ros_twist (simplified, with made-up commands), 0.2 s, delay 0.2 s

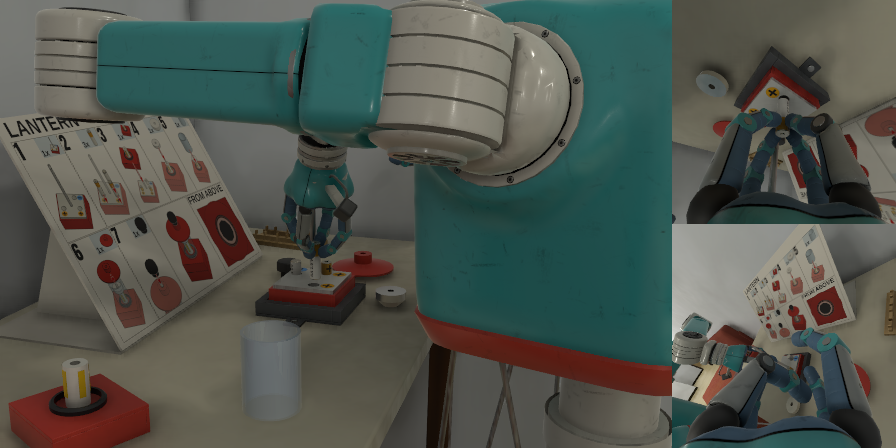R 427 -217 221, 57 80 -17, -10 -14 -99, 6, tips 0 23 85, 20 0 123, 0 43 123, -20 0 123. L 384 19 95, 26 -19 -94, -22 94 -26, 10, tips 0 11 123, 13 0 122, 0 -13 123, -11 0 122. Base. Camera -231 739 357, 61 -76 -24, -78 -63 0

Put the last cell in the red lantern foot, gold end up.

right_twist: {linear: {x: 0.000, y: 0.000, z: 0.000}, angular: {x: 0.00, y: 0.00, z: 0.00}}
right_gripper: {position: 0.006}
right_thumb: {thumb_x: 0.000, thumb_y: 0.000, thumb_z: 0.000}
right_index: {index_x: 0.000, index_y: 0.000, index_z: 0.000}
right_middle: {middle_x: 0.000, middle_y: 0.000, middle_z: 0.000}
right_ring: {ring_x: 0.000, ring_y: 0.000, ring_z: 0.000}
left_twist: {linear: {x: 0.005, y: -0.004, z: -0.012}, angular: {x: 0.00, y: 0.00, z: 0.00}}
left_gripper: {position: 0.000}
left_thumb: {thumb_x: 0.000, thumb_y: 0.000, thumb_z: 0.000}
left_index: {index_x: 0.000, index_y: 0.000, index_z: 0.000}
left_middle: {middle_x: 0.000, middle_y: 0.005, middle_z: -0.005}
left_ring: {ring_x: 0.000, ring_y: 0.000, ring_z: 0.000}
cmd_vel: {linear: {x: 0.000, y: 0.000}, angular: {z: 0.00}}
